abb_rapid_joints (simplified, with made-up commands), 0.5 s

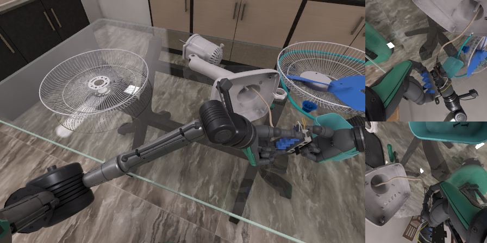R joints 31 65 -41 96 117 -58 98, 477 -195 117, 13 99 -3, 7 -3 -100, 0, tips 18 37 107, 21 52 109, 7 45 62, -10 43 56, -22 42 50. L joints 37 17 -55 112 42 -65 160, 414 -170 162, 18 -98 -9, -16 -12 98, 59, tips 15 -9 124, 23 -82 126, 6 -85 126, -10 -43 56, -22 -41 51. Torso joints 255. Camera 128 16 542, 62 14 -77, 20 -98 -2
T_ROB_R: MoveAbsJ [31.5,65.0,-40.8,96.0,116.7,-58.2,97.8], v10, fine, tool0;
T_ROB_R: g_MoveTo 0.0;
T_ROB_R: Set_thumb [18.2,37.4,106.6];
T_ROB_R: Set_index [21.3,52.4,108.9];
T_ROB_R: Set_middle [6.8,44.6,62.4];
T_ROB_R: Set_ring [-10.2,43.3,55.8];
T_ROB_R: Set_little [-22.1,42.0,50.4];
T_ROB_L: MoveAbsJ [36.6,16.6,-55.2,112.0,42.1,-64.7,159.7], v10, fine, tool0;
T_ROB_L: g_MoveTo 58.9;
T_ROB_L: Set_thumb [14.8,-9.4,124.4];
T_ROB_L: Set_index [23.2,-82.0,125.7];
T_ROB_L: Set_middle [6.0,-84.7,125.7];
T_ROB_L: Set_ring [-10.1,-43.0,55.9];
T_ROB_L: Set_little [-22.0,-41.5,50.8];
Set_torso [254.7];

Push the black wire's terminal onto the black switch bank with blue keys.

T_ROB_R: MoveAbsJ [26.9,58.3,-37.0,88.6,129.5,-62.6,86.2], v60, fine, tool0;
T_ROB_R: Set_thumb [19.7,45.5,101.8];
T_ROB_R: Set_index [20.8,44.9,104.0];
T_ROB_R: Set_ring [-10.5,42.7,56.0];
T_ROB_R: Set_little [-21.5,41.6,50.7];
T_ROB_L: MoveAbsJ [42.8,7.5,-56.2,109.1,35.2,-85.3,164.7], v80, fine, tool0;
T_ROB_L: g_MoveTo 44.2;
T_ROB_L: Set_thumb [19.5,-54.3,112.4];
T_ROB_L: Set_index [21.4,-55.6,120.3];
T_ROB_L: Set_middle [5.9,-59.5,118.6];
T_ROB_L: Set_ring [-10.2,-43.2,55.8];
T_ROB_L: Set_little [-21.7,-41.5,50.7];
